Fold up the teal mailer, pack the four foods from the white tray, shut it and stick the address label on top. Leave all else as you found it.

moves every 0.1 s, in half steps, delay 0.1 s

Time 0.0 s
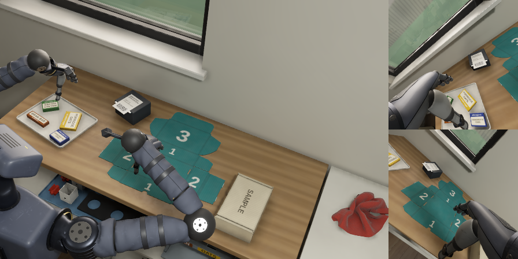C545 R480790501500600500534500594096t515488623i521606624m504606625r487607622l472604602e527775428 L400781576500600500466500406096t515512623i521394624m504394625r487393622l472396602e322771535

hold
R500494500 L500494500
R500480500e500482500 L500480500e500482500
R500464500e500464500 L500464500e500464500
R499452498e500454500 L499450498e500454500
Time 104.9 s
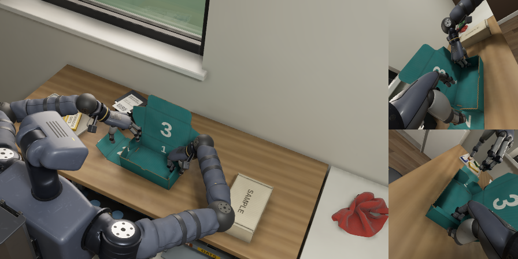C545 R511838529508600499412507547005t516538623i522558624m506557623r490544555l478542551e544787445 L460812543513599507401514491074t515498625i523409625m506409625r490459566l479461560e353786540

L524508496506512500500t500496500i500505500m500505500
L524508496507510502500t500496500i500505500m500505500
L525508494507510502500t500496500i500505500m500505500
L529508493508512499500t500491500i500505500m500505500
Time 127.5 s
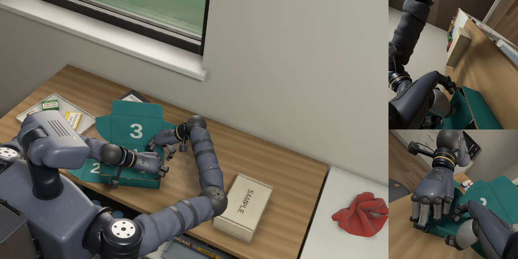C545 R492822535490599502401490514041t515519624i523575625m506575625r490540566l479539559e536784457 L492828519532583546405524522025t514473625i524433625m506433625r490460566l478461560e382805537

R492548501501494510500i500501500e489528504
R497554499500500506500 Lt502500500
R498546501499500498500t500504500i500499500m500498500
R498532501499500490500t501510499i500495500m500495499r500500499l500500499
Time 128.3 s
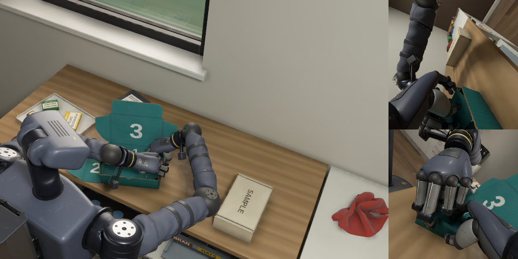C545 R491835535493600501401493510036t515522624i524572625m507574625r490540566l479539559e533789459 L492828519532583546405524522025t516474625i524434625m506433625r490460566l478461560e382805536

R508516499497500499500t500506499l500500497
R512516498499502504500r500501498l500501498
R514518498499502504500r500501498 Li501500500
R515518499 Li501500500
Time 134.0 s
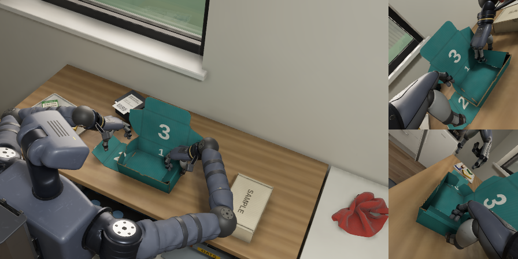C545 R510835529496600504412494547034t515524624i524572625m506574625r490541562l478540556e546789441 L452808537505600505427507432096t514510623i523395622m506400623r488460577l479462564e360792540

Lt500526485i498477487m498472486r499422534l492438538
Lt500515489i499486491r500427511l488417508
Lt501507493i500494496m499491494r499458493l493441487
Lt501502497i500498498r500484493l500476484
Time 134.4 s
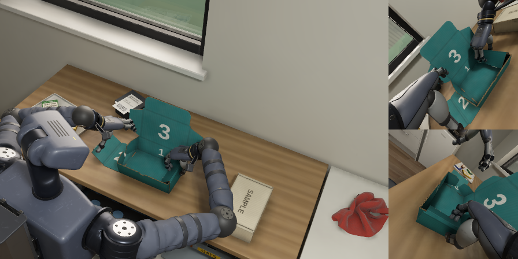C545 R510835529496600504412494547034t515524624i524572625m506574625r490541562l478540556e546789441 L452808537505600505427507432096t514536608i521371608m504372609r489379610l468384593e360792540

Lr499490494l501491490
Ri499499500 L506502504496494501500t501499500i500503502m500501500r499497500l502498498
L515506512491482505500t500496503i500504503m500502501
R504510499r500500499 L525512519487472511500t500495504i500505504m500505504r500504504l502504505
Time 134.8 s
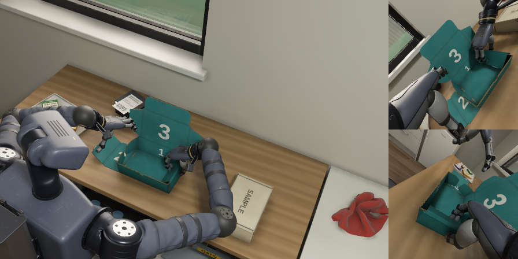C545 R510835529496600504412494547034t515524624i523572625m506574625r490541562l478540556e546789441 L453809538503600502431504427096t515535607i521373609m504371609r487372607l470377587e363793540

L534516527481462513500t500496504i500504504r500505504
R504508499l501500499 L536518532478458511500t500491507i500504504m500509508r500506504l501504504
Rr499500499 L537518534478456509500t500497503i500505504m500504504r500506504l501504504e562482509
R504506499 L532516532480462509500t500493505i500506504m500505504r500505504l500504504e544468511
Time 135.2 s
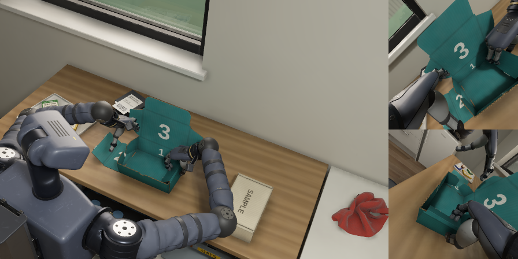C545 R510835529496600504412494547034t515524624i523572625m506574625r490541561l479540555e546789441 L460813543496599487456486411096t515527614i521378614m504379616r487379612l472383592e377792542

Rr500501499 L526512529483468506500t500493504i500506504m500506504r500504503l500504504e528466510
L518508522488478502500i500505503r500505503l500504504e521474506
R502506499 Lt501500500i500504503m500504503
Rl500501499 L503500501500498500500t500501500m500502501
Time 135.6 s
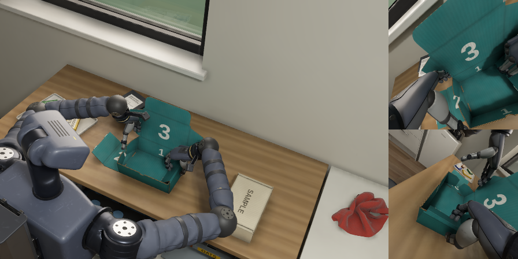C545 R510835529496600504412494547034t515525624i523572625m506574625r490542560l479540555e546789441 L464814547497597477472477407096t515521618i521385619m504385620r488385616l472388597e382787544

Lt500499500
Li500502501m500502501
L500518500t500499500i500501500m500501500
L497548497499502498500i500499500m500499500
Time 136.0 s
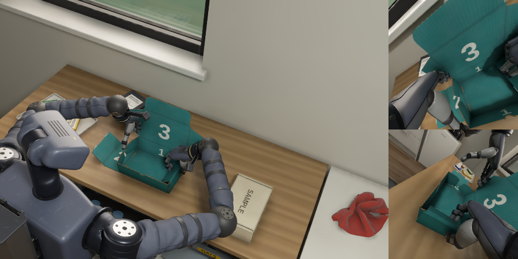C545 R510835529496600504412494547034t515525624i523572625m506574625r490542560l479541554e546789441 L464815547497597477472477407096t515520618i521387620m504387621r488385617l472388597e382787543

L497558497497504499500i500499499
L497542497m500499500
L499524498
L501512496502498499500
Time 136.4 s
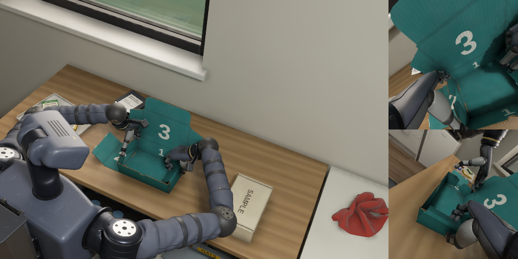C545 R510835529496600504412494547034t515525624i523572625m506574625r490542560l479541554e546789441 L463824546497597477470477407096t515520618i521387619m504385621r488385617l472388597e379792542

L497514484505496503500
L491522467510492505500
L489534459524492503500m500504501
L489544468539496496500m499509503
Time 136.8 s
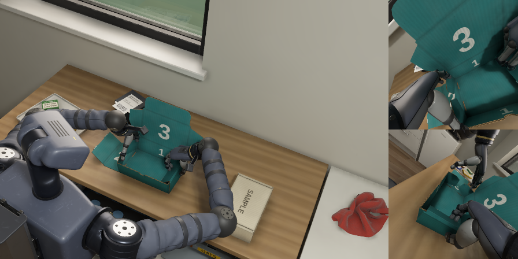C545 R510835529496600504412494547033t515525624i523572625m506574625r490542560l479541554e546789441 L462827542498599489474489404096t515520618i521386619m505376617r488385617l472388597e380794542

Rt501503499i500499500m500496499r500500499 L491546478539498491500m498513505
L494540487529500493500m498516505e494516494
L497530492516500497500t500499501i500499500m499512504
Lt500490503i500504501m499512503
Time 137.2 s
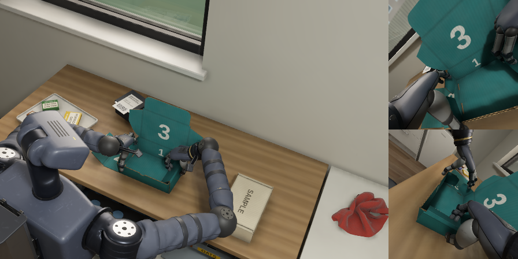C545 R510836529496600504412494548033t515525624i523572625m506574625r490542559l479541554e546789441 L462832540504599516474516405096t515520618i521386619m505375616r488385617l472388597e379797540

Lt500480505i500509503m499514503
L497512499t500487504i500505502m499512504r500503502l500503502
Lt500497501i500499500m499510504
R503506501498500501500t501503500 Lt500498501m500511504
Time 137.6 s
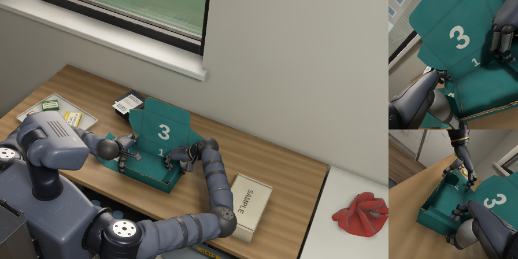C545 R510836529496600504412494548033t515525624i523572625m506574625r490542559l479541554e546789441 L462833540504599516474516405096t515513621i521392621m504375615r488388618l472391599e379797540

Lt500497501i500499499
hold
R502504499r500500501
R502504499501500502500l500499501
R500504500r500499502
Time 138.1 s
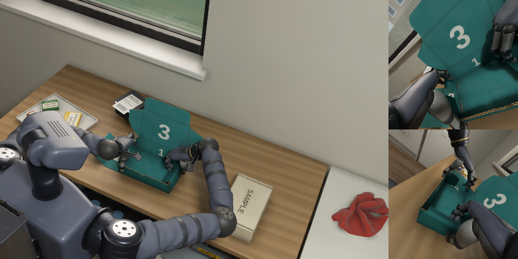C545 R510835529495600504412493547033t515525624i523573625m506574625r490542560l479541554e546789441 L461833540504599516475516405096t515514620i521391620m504375615r488388619l472391599e379797540

R501502502501500504500t501505499i500497500m500495499l500499502
R500500500502500506500
R498500501502498506500t501507499i500497500
R498498501502498506500t501508498i500496499m500495499r499500499l501501499
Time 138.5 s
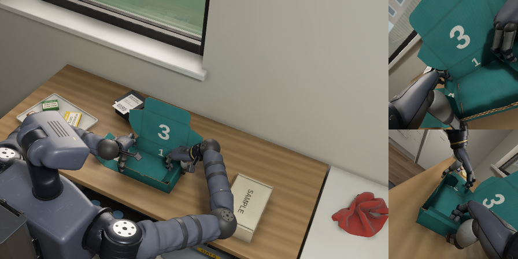C545 R510835529492599506412490547031t515525624i523571625m506572624r490541561l478540556e546790440 L462833540504599516475516405096t514514620i521391620m504375615r488388619l472391599e379797540

R499498503503498508500t501510498i500495499m500495499
R497496503503498508500t502512497r500501499
R497496503502498506500t502513497m500496499r500501499l500500499
R497496503502498506500t501507499i500499500m500498500
